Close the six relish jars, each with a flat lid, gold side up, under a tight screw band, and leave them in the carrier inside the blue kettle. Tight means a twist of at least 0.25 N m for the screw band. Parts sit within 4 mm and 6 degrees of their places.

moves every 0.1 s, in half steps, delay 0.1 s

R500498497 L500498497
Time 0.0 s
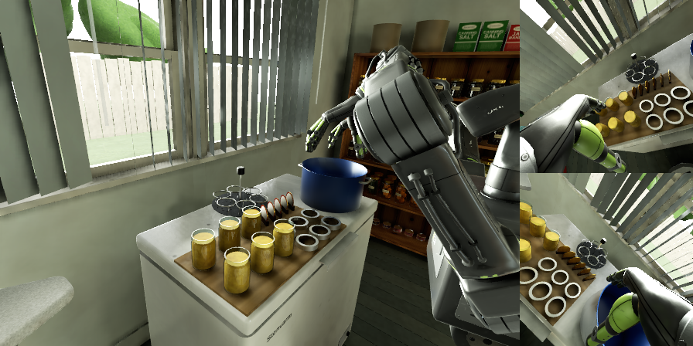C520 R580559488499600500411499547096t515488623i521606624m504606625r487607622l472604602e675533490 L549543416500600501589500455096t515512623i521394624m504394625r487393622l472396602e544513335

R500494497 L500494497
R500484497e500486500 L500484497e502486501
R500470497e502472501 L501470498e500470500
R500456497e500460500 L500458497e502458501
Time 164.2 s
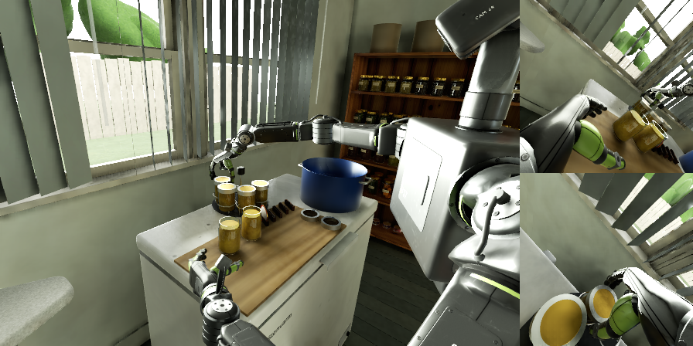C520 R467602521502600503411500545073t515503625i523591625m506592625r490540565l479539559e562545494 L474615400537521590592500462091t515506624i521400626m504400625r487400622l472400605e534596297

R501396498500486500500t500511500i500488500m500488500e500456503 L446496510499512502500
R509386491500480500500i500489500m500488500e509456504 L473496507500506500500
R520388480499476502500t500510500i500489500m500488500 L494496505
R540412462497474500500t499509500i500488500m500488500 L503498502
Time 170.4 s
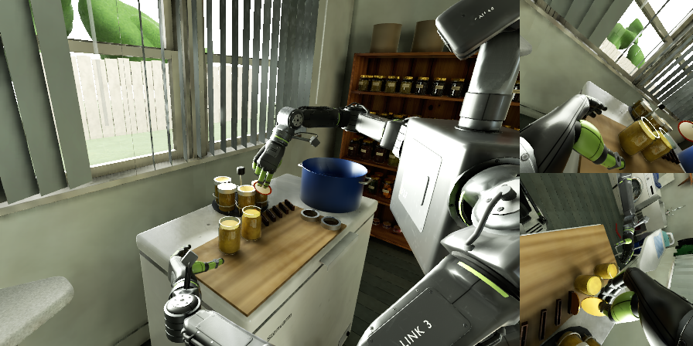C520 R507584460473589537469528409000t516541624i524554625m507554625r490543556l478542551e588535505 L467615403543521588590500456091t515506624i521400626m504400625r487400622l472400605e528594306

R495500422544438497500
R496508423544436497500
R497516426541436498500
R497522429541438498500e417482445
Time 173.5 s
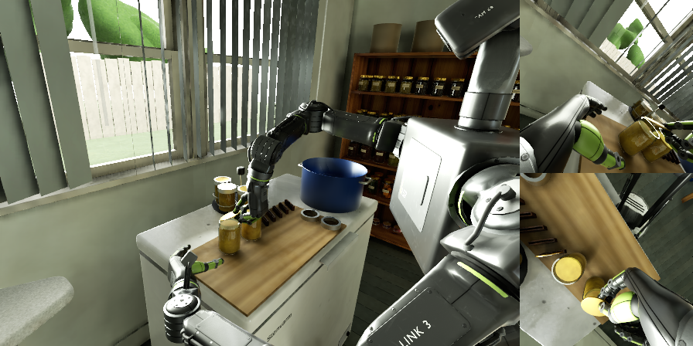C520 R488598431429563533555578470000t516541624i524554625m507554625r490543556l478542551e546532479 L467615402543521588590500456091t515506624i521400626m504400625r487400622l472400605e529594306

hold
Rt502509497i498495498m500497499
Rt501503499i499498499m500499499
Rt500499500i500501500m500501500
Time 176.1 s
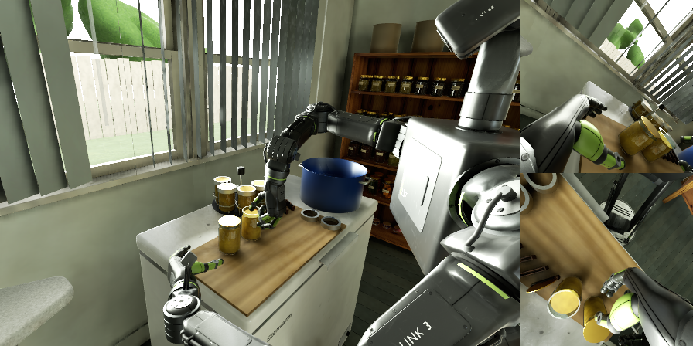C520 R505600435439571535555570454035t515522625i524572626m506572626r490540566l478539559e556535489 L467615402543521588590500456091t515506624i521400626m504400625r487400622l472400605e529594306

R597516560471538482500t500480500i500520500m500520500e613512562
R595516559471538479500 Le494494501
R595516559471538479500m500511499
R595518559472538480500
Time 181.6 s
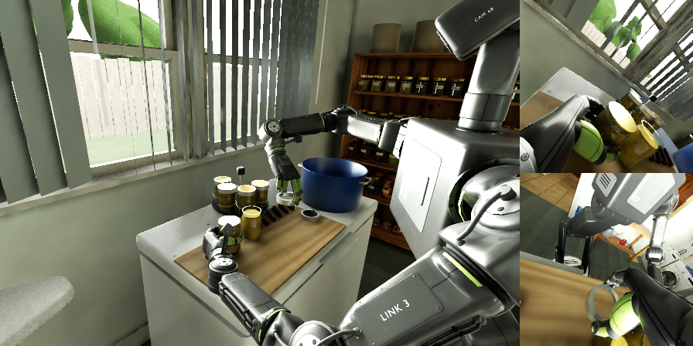C520 R521594452501600499551499414065t515507625i524586626m506587625r490543556l478542551e572538499 L482617433544521587590500455060t516491625i521416625m504415625r488415621l472418609e529597321

R393498447500472503500i499486499e378494424
R393498450500472503500
R396496452500474503500
R401500453502474501500 Lt500463491m500512498l501501500
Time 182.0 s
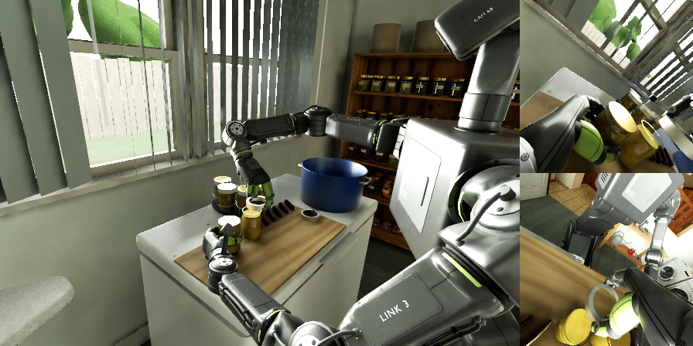C520 R497594441501600499568499427065t515507625i524586626m507587625r490543556l478542551e547538480 L482617433544521587590500455060t516491625i521416625m504415625r488415621l472418609e529597321

R416502459502478501500
R435506467503482502500
R464506481502490504500
R487508493
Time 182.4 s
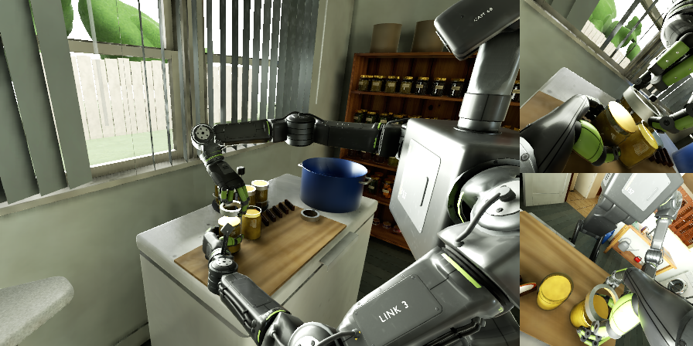C520 R483594434501600499577499436065t515507625i524586626m507587625r490543556l478542551e534540461 L482617433544521587589500455060t515491624i521416625m504415625r488415621l473418609e529597321

hold
hold
R504498501
hold
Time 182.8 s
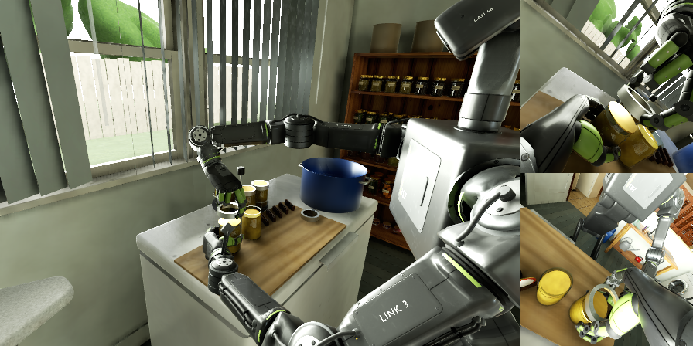C520 R482596434500600500577500436065t515507625i524586626m507587625r490543556l478542551e533541458 L482617433544521587590500455060t515491624i521416625m504415625r488415621l473418609e529597321

hold
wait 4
R506498499
hold
hold
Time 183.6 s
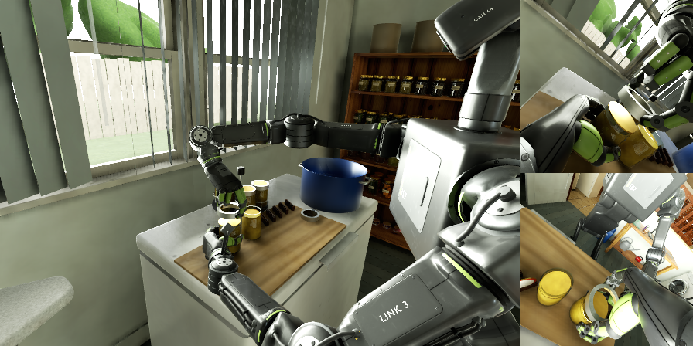C520 R482596434500600500577500436065t515507625i524586626m507587625r490543556l478542551e533541458 L482617433544521587590500455060t515491624i521416625m504415625r488415621l473418609e529597321

Ll499501500
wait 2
R504510495
R503524492
R503532492 Lt500463492l500502500
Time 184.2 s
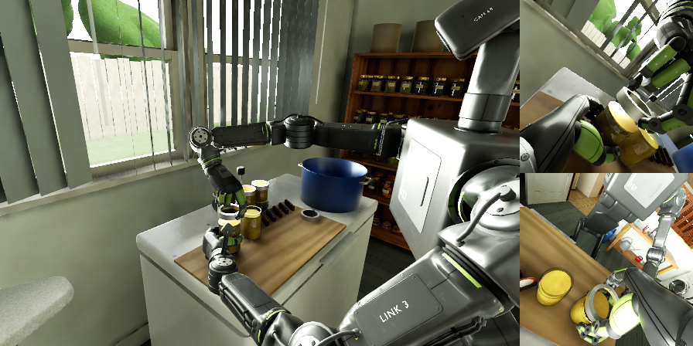C520 R483598434500600500577500436065t515507625i524586626m507587625r490543556l478542551e533542458 L482617433544521587590500455060t515491624i521416625m504415625r488415621l472418609e529597321

R502532497
R504522498
R504506498500502500500
R503496500500530500500
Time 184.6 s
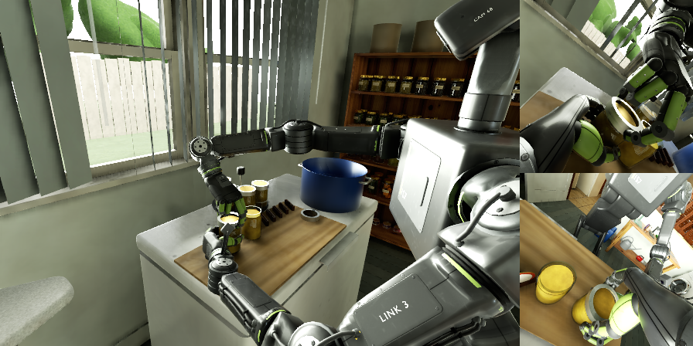C520 R483603433500600500577500436065t515507625i524586626m507587625r490543556l478542551e533545457 L482617433544521587590500455060t515491624i521416625m504415625r488415621l472419609e529597321

R503496500500566500500
R504500501500586500500
R504500501500592500500
R506500499500594500500
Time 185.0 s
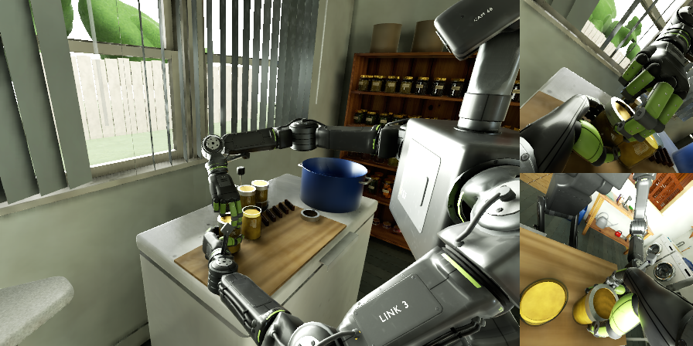C520 R482604433500600501529501404065t515507625i524586626m507587625r490543556l478542551e543547475 L482617433544521587590500455060t515491624i521416625m504415625r488415621l472418609e529597321

R504502498500594500500
R504502498499592502500t503529496i498486499
R506502499499592502500
R506502499500592500500
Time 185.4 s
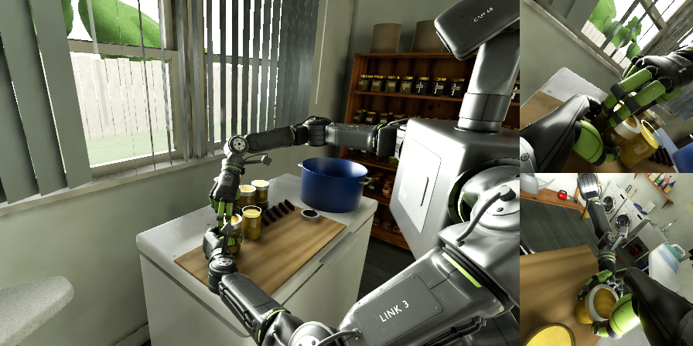C520 R482604434500600501461501408065t515507624i524586625m506587625r490543556l478542551e556545489 L482617433544521587589500455060t515491624i521416625m504415625r488415621l472418609e529597321

R506502499500584500500
R506502499500576500500
R507504497501568498500
R507504497501566498500
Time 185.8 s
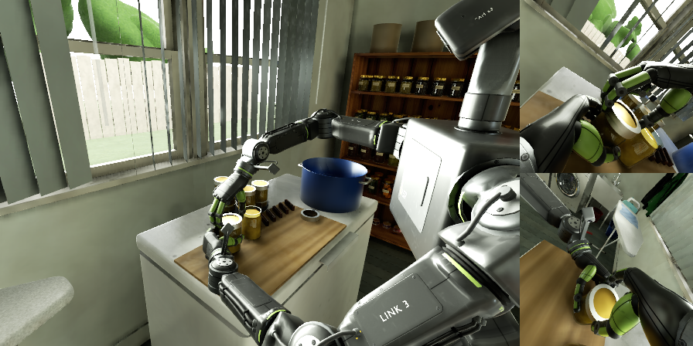C520 R482605434500600500417500445065t515507624i524587625m506587625r490543556l478542551e560539493 L482617433544521587589500455060t515491624i521416625m504415625r488415621l472418609e529597321

R507504497501570498500t503527497m500484498
R507504497501578498500
R505506496501586498500t503525497i499486499m500485498
R505504496501592498500
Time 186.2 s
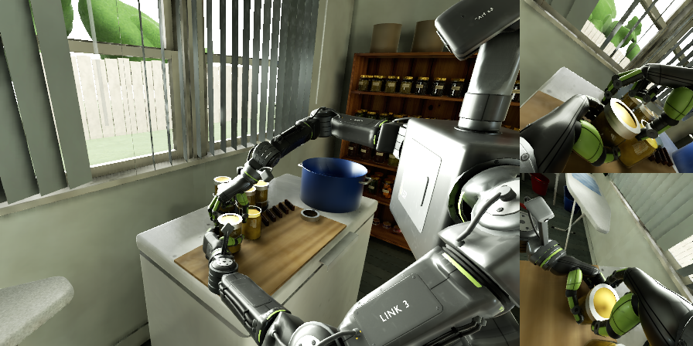C520 R483605434500600500400500490065t515507625i524587625m506587625r490543556l478542551e559538492 L482617433544521587589500455060t515491624i521416625m504415625r488415622l472418609e529597321

R505504496501594498500
R504504498501594498500t502524498
R504504498502592497500
R505504496502592497500t502525497
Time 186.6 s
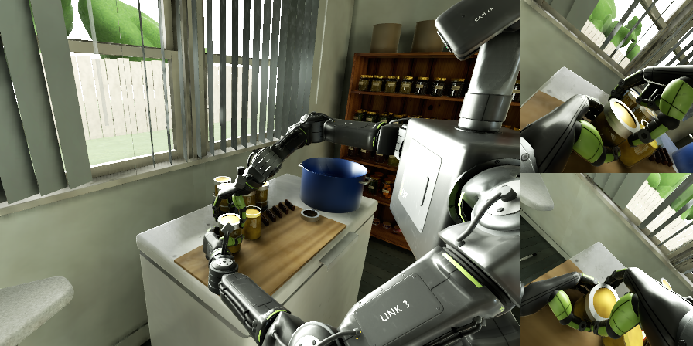C520 R483605434499600499423500563065t516507625i524587625m507587625r490543556l478542551e546543480 L482617433544521587589500455060t515491624i521416625m504415625r488415622l472418609e529597321

R505504496501592498500t501520499i498490500m500489499
R504504498501592498500t500516499i498492500m500491499
R504502498501594498500t500512500i499494500m500493500
R504502498500594497500t500511500
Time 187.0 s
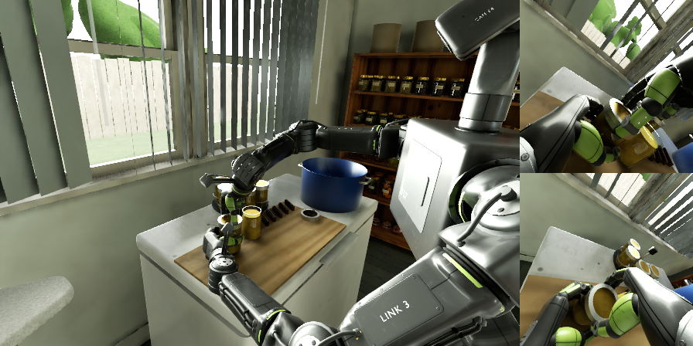C520 R483605434499600500481500598066t517506625i524587625m506587625r490543556l478542551e537549466 L482617433544521587589500455060t515491624i521416625m504415625r488415622l472418609e529597321

R505504496500592497500
R505504496501592498500t500513499
R502502497501588498500t499515499i499493500m500492499 Lt501462492i500519498m501512498r499505500l500503500
R502500497501558498500
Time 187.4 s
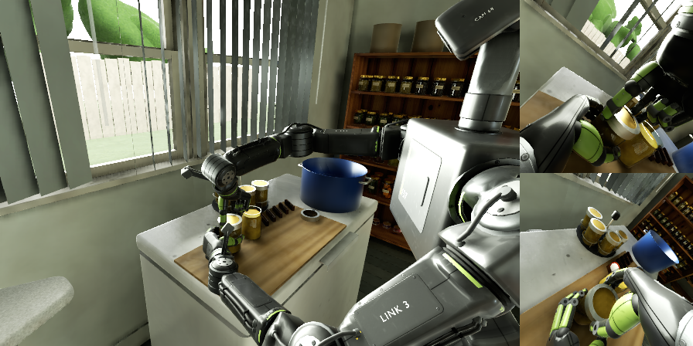C520 R483605433500600500547500588066t517506624i524587625m507587625r490543556l478542551e531546453 L482617433544521587589500455060t515491624i521416625m504415625r487415622l472419609e529597321

Rt499514500
R504500498498504499500t499513500i499494500m500493499
Rt499512500 Ll500501500
Rt499509500i499496500m500495500e497490493
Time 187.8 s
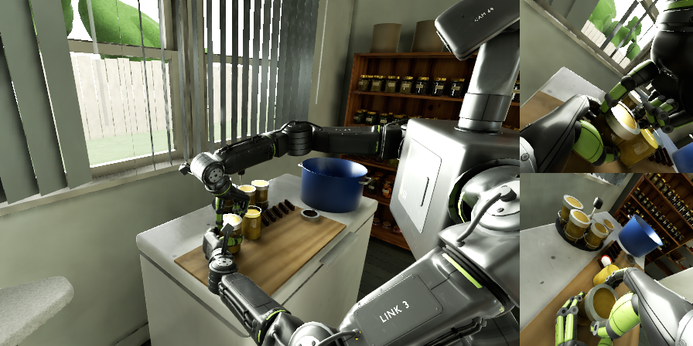C520 R483605433500600500555500583066t516505624i524587625m507587625r490543556l478542551e531545451 L482617433544521587589500455060t515491624i521416625m504415625r487415622l472419609e529597321

R503498500t500504500i500498500m500498500 Le498494503
R502496501t500499500i500501500m500501500e498486496
Rt500497500i500503500m500503500e498488496
R503494500t500496500i500506500m500505500
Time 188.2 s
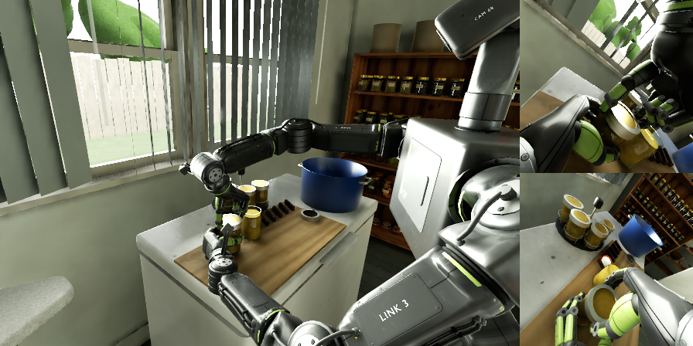C520 R483605433501600500555500583070t516503624i524588625m507588625r490543556l478542551e531542451 L482617433544521587590500455060t515491624i521416625m504415625r487415622l472419609e529597321

R501496498500494500500t500492500i500509500m500509500r500499502l500499503e500486497
R501498498500486500500t499494500r500498506e500482500
R503496500500458500500t499497500r500499504l501498506e507470515
R502496501500426500500r500499503
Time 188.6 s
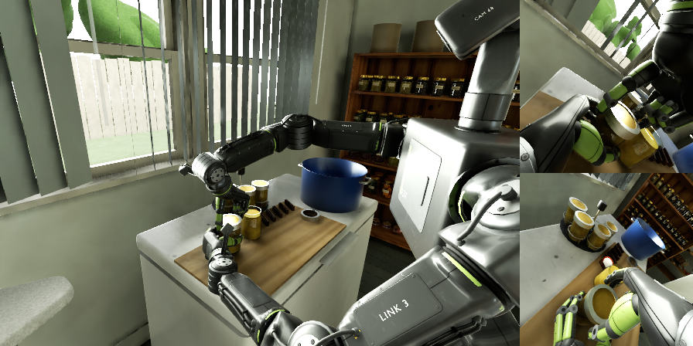C520 R482605433500600500541500591085t516496624i524597625m507596625r490541560l478540554e531537453 L482617433544521587590500455060t515491624i521416625m504415625r487415622l472419609e529597321

R504496501500408500500r500498504l500500503
R503496500499400502500l500500502e524468552
R503498500499396502500l500500502
R503498500500396500500r500500502
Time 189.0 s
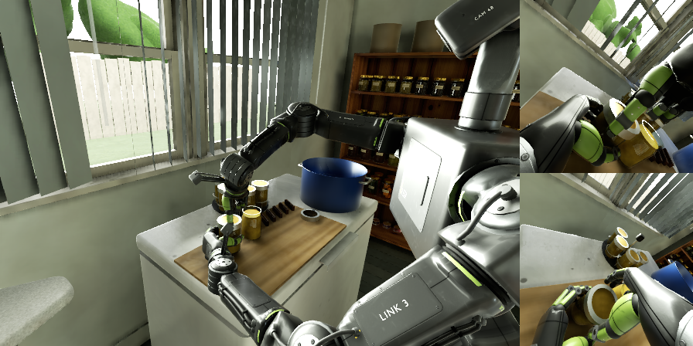C520 R482605434500600500478500598085t515497624i524597625m507597625r490539564l478540558e535532461 L482617432544521588590500456060t515491624i521416625m504415625r487415622l472419609e529597321

R503498500500396500500
R504498498500396500500
R504496498497398500500r500501501 Lt502462492m500512498r501506500l500502501
R503496500497398500500e559492562
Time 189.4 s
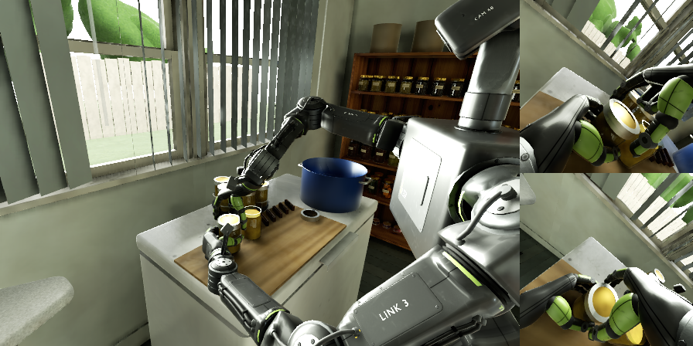C520 R483605433501600500411501545085t515497624i524597625m507597625r490540565l478539559e548529480 L482617433544521587590500455060t515491624i521416625m504415625r487415622l472418609e529597321

R502498501499404502500
R500498500499412502500
R500498500498422499500
R500496500497436500500
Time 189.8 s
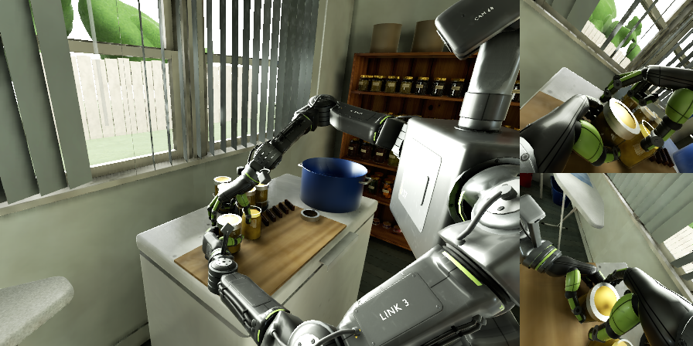C520 R483605433501600501401501485085t515497624i524597625m507597625r490540566l478539559e556528488 L482617433543521587590500456060t515491624i521416625m504415625r487415622l472419609e529597321

R498496499499444502500
R500498500500446500500
R498496499499446502500e503528507
R498498499499444502500e505554511
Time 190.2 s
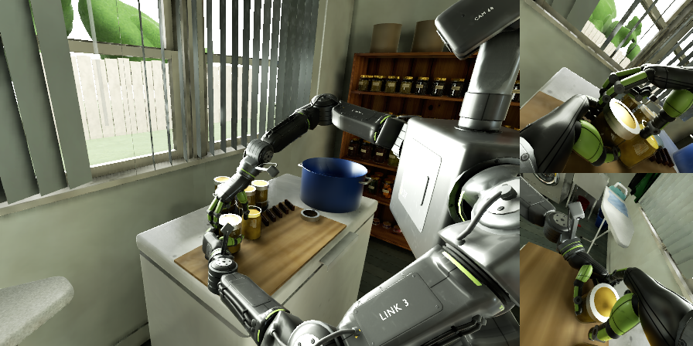C520 R483604434500600500420500441085t515497624i524597625m507597625r490540566l478539559e558529490 L482617433544521587590500456060t515491624i521416625m504415625r487415622l472419609e529597321

R501498498500438500500e496578505 Le499500502
R502496497500430500500e486580492
R503498500500416500500
R501500498500402500500
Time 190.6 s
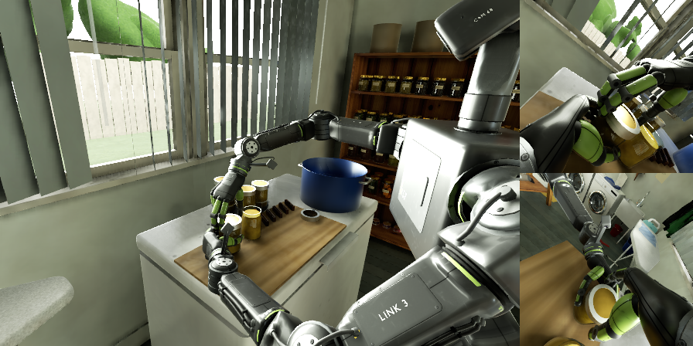C520 R483605434501600500461501408085t515497624i524597625m507597625r490540566l478539559e556544489 L482617433543521588590500456060t515491624i521416625m504415625r487415622l472419609e528597320

R501498496499396502500
R501498496500394503500t500504500i500496500m500496500
R502498497502394501500t500506501i499496501m500497500
R502498497503394500500t500503500i500497500e423494385
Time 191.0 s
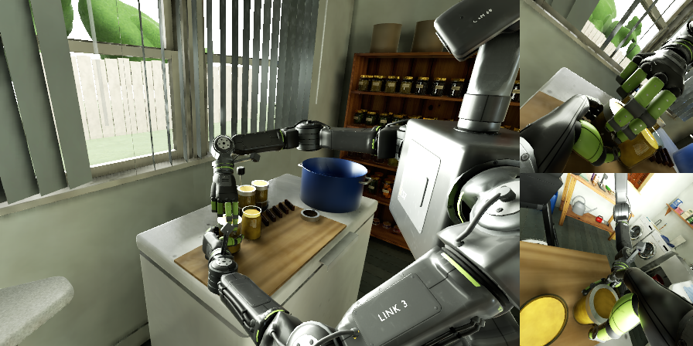C520 R482605434500600499528499404081t515499624i524595625m507595625r490540566l478539559e545548478 L482617433544521587590500455060t515491624i521416625m504415625r487415622l472419609e528597320

R501498498503398500500t500507500i500496500m500497500r500500499
R501496498503404502500t500500499i500499499r499500500
R504498498504432501500t500510500i500490500m500488500r500500501
R503496500504468501500t500509500i500495500m500495500r500500499
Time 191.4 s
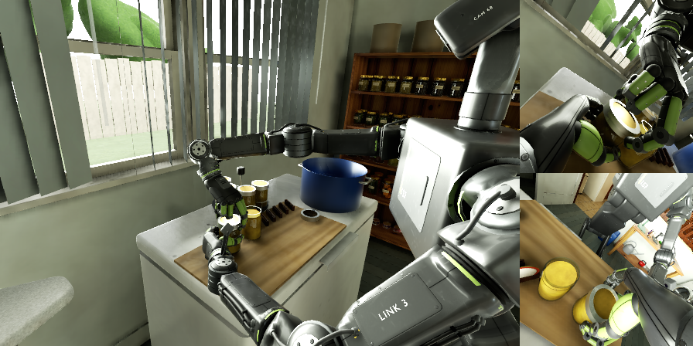C520 R483605433500600498587499450072t516503624i524590625m507590625r490540566l478539559e531548452 L482617433544521587590500455060t515491624i521416625m504415625r487415622l472419609e529597321

R503498502504490501500t500523499i499490500m499491499r500500497l501500498
Rt501535496i499486500m499487498
Rt501535495i499484500m499485498r500500497l501500497
Rt502537493i499480498m500481496r500500497
